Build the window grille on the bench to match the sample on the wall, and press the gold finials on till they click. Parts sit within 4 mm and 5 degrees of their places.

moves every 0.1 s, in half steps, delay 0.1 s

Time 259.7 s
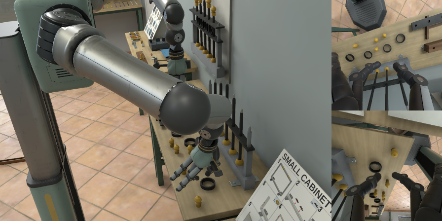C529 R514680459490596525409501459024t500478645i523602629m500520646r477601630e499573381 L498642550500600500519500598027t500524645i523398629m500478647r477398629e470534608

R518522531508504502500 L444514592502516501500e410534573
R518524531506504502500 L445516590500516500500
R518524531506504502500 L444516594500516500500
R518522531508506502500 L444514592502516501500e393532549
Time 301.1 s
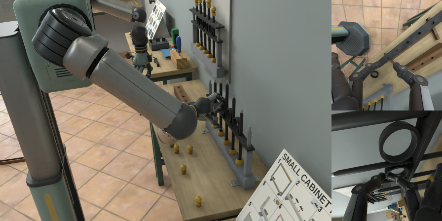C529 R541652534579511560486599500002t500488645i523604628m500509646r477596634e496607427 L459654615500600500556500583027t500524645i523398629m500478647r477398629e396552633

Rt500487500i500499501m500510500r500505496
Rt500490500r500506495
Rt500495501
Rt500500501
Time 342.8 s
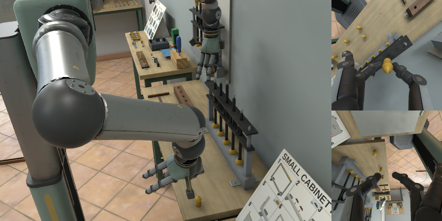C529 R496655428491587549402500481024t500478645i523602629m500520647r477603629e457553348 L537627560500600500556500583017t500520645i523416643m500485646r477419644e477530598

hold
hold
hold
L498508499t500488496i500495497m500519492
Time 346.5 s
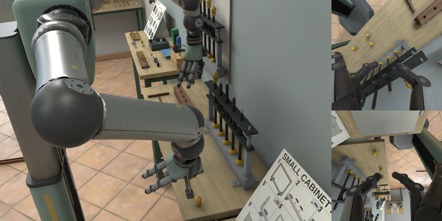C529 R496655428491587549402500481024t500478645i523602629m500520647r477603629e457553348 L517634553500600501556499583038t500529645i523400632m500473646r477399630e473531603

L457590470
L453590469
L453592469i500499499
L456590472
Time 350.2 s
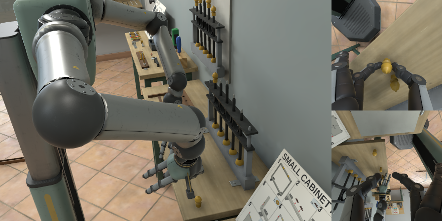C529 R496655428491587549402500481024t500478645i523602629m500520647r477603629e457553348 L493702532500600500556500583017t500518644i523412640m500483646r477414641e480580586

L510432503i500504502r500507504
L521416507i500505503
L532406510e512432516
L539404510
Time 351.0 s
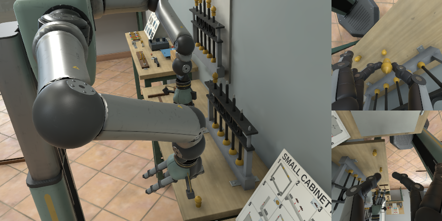C529 R496655428491587549402500481024t500478645i523602629m500520647r477603629e457553348 L506665535500600500556500583017t500518644i523419644m500483646r477421645e482557594

L541404511
L541404511
L541406511
L543408511e496430492
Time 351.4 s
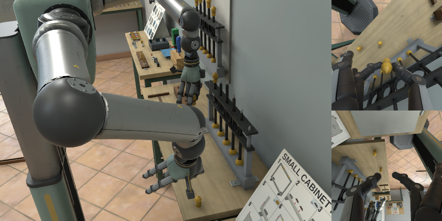C529 R496655428491587549402500481024t500478645i523602629m500520647r477603629e457552348 L515644537500600500556500583017t500518644i523419644m500483646r477421645e482543595

L552414514e500426479
L564422516500500500500e504444474
L578436518e510464468
L582456519e517478459
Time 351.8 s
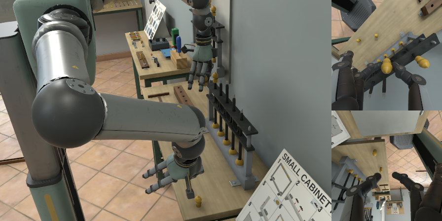C529 R496655428491587549402500481024t500478645i523602629m500520647r477603629e457552348 L528626540500600500556500583017t500518644i523419644m500483646r477421645e481529592

L568470517
L548478513
L523488507
hold
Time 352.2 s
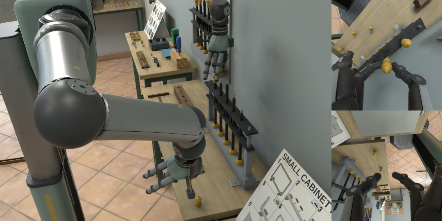C529 R496655428490587549402500481024t500478645i523602629m500520647r477603629e457553348 L542620543500600500556500583017t500518644i523419644m500483646r477421645e484525585

hold
hold
hold
hold
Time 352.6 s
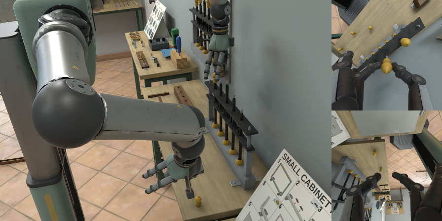C529 R496655428491587549402500481024t500478645i523602629m500520647r477603629e457553348 L542620543500600500556500583017t500518644i523419644m500483646r477421645e485525585

L497500501
L497500503
L497500503
hold
hold
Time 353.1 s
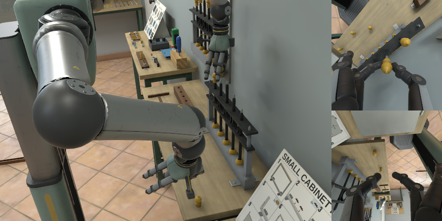C529 R496655428491587549402500481024t500478645i523602629m500520647r477603629e457553348 L542620543500600500556500583017t500518644i523419644m500483646r477421645e485525585

L497506501t500489496i500499499m500517493r500499499
L497514501t500479490i500497498m500530484r500497498
L497516501t500471485i500498499m500541474r500498498
L497514501t500471484i500501500m500541473r500499500
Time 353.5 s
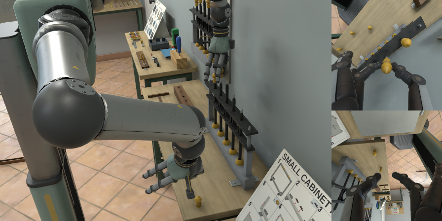C529 R496655428491587549402500481024t500478645i523602629m500520647r477603629e457553348 L542623543500600500556500583016t500517644i523418643m500484645r477420644e485526584

L497512501m500542473r500501501
L497510501t500472485r500502501
L497510501i500503501
L497508503
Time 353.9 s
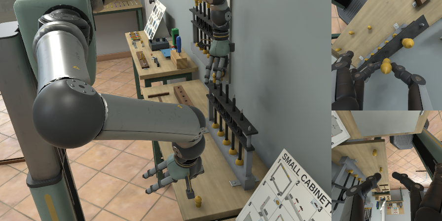C529 R496655428491587549402500481024t500478645i523602629m500520647r477603629e457553348 L543626543500600500556500583015t500516643i523419644m500484645r477421645e486528584

L497504503
hold
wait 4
L496496501
hold
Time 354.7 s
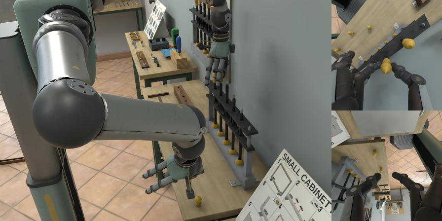C529 R496655428491587549402500481024t500478645i523602629m500520647r477603629e457553348 L543627543500600500556500583015t500516643i523421644m500484645r477422645e486529584

hold
hold
L497506503
L497514503
L497518501
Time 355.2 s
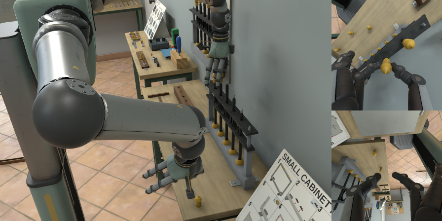C529 R496655428491587549402500481024t500478645i523602629m500520647r477603629e457553348 L542627543500600500556500583015t500516643i523421644m500484645r477422645e486529584

L497518501
L495516503
L495514503
hold
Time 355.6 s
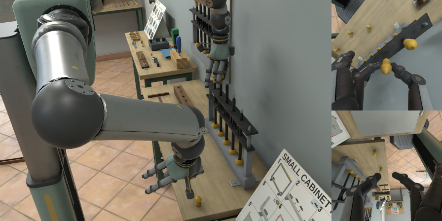C529 R496655428491587549402500481024t500478645i523602629m500520647r477603629e457553348 L543629543501600500556500583014t500516643i523421644m500484645r477422645e486531584

hold
L495506503t500486494m500524489
L495498503t500501500m500501500
L495498503m500500501
Lm500499500
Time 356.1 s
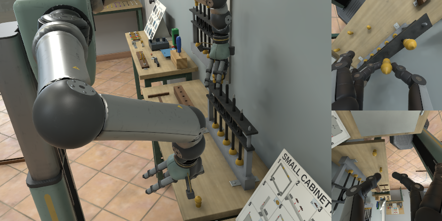C529 R496655428490587549402500481024t500478645i523602629m500520647r477603629e457553348 L543629543500600500556500583017t500518644i523421644m500483645r477422645e486530584

Lt500500499
L496494501m500500499
L496478501t500504500i500498499m500496500r500498499
L492458500t500508501i500488494m500492500r500488494
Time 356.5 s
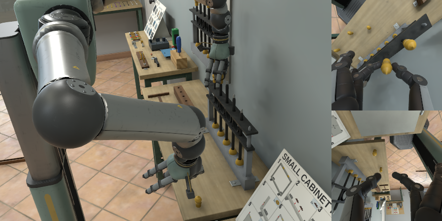C529 R496655428491587549402500481024t500478645i523602629m500520647r477603629e457553348 L542628543500600500556500583021t500520643i523421644m500481646r477422645e486530585

L471448497t500510501i500486492m500491500r500483490e485460508
L448454492t500508501i500486492m500495500r500484490e476450516
L422478488t500504501i500487491m500498501r500487491e475468528
L410512485t500501501i500489492r500491493e482498530
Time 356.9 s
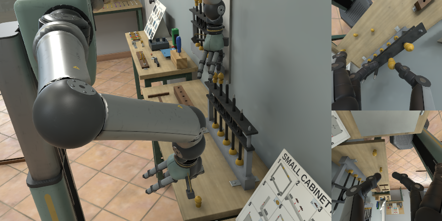C529 R496655428491586549402500481024t500478645i523602629m500520647r477603629e457553348 L535618542501600500556499583037t500528644i523407637m500473646r477406636e482522587

L431552487r500494495e499526518
L458584487e514548502
L473600487i500498498r500497497e519564500
L474602488e521574494
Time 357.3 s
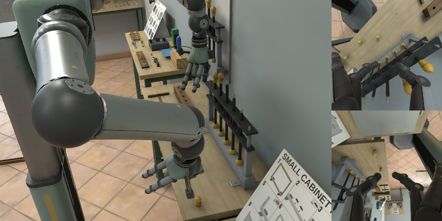C529 R496655428491587549402500481024t500478645i523602629m500520647r477603629e457553348 L522632538500600500556500583038t500529645i523398630m500473647r477400632e481526592

L472598489e517568493
L470600489i500498498r500496496e516564490
Re504502501 L473596487
L473598487
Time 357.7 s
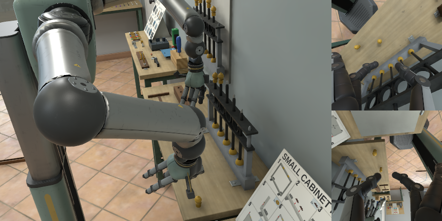C529 R496655428491587549402500481024t500478645i523602629m500520647r477603629e457552348 L516657535500600500556500583037t500529645i523399631m500473647r477400631e486545589

L472600489
L473598487e507564477
L473598487e506560473
L474594488
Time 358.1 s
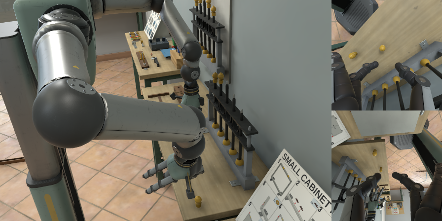C529 R496655428491587549402500481024t500478645i523602629m500520647r477603629e457552348 L511677532500600500556500583037t500529645i523399631m500473647r477400631e487556586

L477574493
L485550495
L490526499
hold
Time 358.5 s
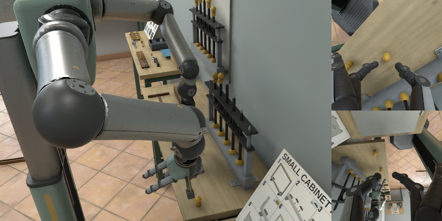C529 R496655428491587549402500481024t500478645i523602629m500520647r477603629e457552348 L507691530500600500556500583037t500528645i523399631m500473647r477400631e487568581

hold
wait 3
L500498500
hold
hold
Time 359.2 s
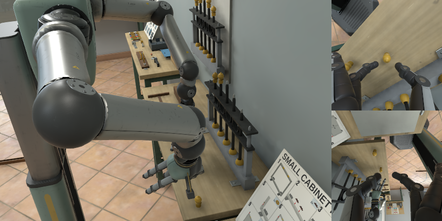C529 R496655428491587549402500481024t500478645i523602629m500520647r477603629e457553348 L507691530500600500556500583037t500528645i523399631m500473647r477400631e487568581

hold
L497516501t500496500i500498498m500504500r500497498
L497534501t500494500m500505500e494534492
L497544501m500505500e487548496
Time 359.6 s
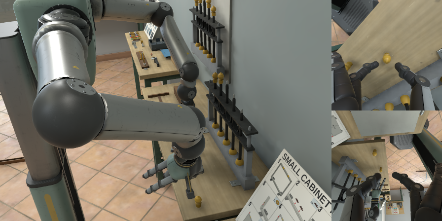C529 R496655428491587549402500481024t500478645i523602629m500520647r477603629e457553348 L507694530500600500556500583035t500527645i523399631m500475647r477399631e487569581

L497542501t500494500m500505500
L497530501t500494500m500505500
L497518501t500494500m500505500
Lt500494500m500505500
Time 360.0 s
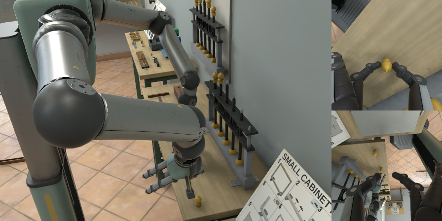C529 R496655428491587549402500481024t500478645i523602629m500520647r477603629e457553348 L507702530500600500556500583022t500521645i523400631m500480647r477398629e485578579

L497502501t500499500m500502500
Lt500496499i500498498m500506498r500501501
Lt500493497i500501501m500512495r500506505
Lt500490496i500504504m500515494
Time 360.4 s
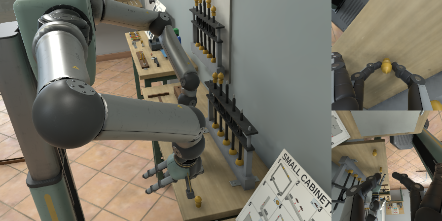C529 R496655428491587549402500481024t500478645i523602629m500520647r477603629e457553348 L507703530500600500556500583019t500519645i523400632m500482647r477398629e485578579

Li500507505r500506505
Lt500490496i500507505m500515494r500506505
Li500507505r500506505
Li500507504r500507505
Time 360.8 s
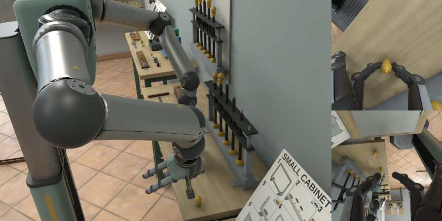C529 R496655428491587549402500481024t500478645i523602629m500520647r477603629e457553348 L507703530500600500556500583017t500518645i523407637m500483646r477405635e485578579

Li500507504r500506504
Li500506504
Li500507504r500504502
L499494502r500504502
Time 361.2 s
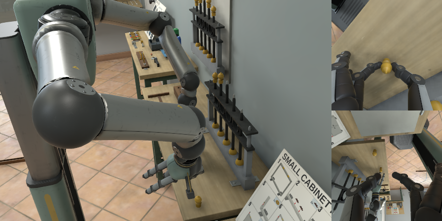C529 R496655428491587549402500481024t500478645i523602629m500520647r477603629e457553348 L507703530500600500556500583017t500517645i523416642m500483646r477412640e485578579

L497476501t500491497i500502501r500504502
L499454502i500501500r500505502
L506430502
L513412500i500502500r500505502
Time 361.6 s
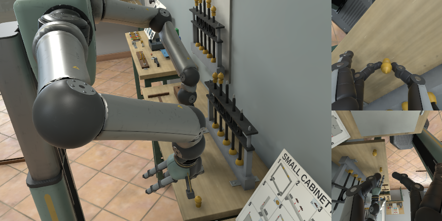C529 R496655428491587549402500481024t500478645i523602629m500520647r477603629e457553348 L507696530500600500556500583017t500517645i523419644m500483646r477417643e485575581

L520400498i500503501r500504502e510438514
L522398496e513430506
L523398499
L525398499
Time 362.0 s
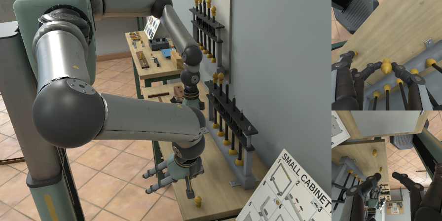C529 R496655428491587549402500481024t500478645i523602629m500520647r477603629e457553348 L512674529501600500556500583017t500518645i523422645m500483646r477422645e487562584

L523398499
L523398499
L524396497
L526396498e499436496
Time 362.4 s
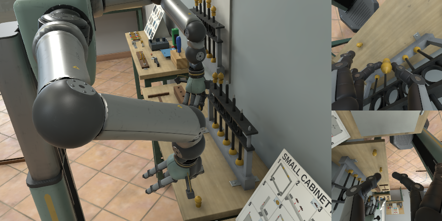C529 R496655428491587549402500481024t500478645i523602629m500520647r477603629e457553348 L519649529500600500556500583017t500518645i523422645m500483646r477422645e487545587

L523398499e497420489
L526400498e495414484
L537404497e498428474
L552410495e499432462
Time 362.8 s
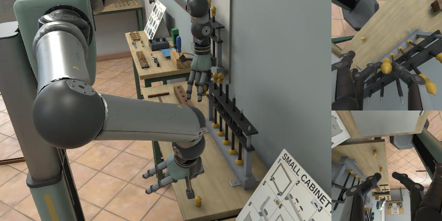C529 R496655428491587549402500481024t500478645i523602629m500520647r477603629e457553348 L526627528500600500556500583017t500518645i523422645m500483646r477422645e486528584

L571430495e506446445
L581448494
L571464493
L549478496
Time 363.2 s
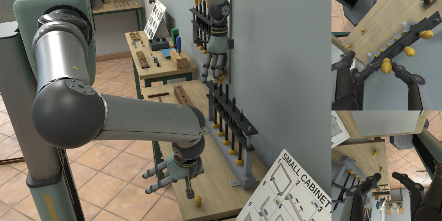C529 R496655428491587549402500481024t500478645i523602629m500520647r477603629e457553348 L541616527500600500556500583017t500518645i523422645m500483646r477422645e487520575

L523488501
hold
hold
hold
